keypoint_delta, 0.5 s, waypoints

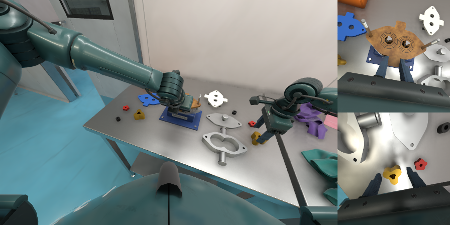R 376 388 274, -2 100 2, 36 -1 93, 68. L 46 330 363, 20 82 53, 93 0 -36, 29. Base. Head 0 45. Camera 437, 0 70 71, 100 0 0

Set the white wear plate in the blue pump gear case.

R498482602481497529464498488 L500429498473500511528500490
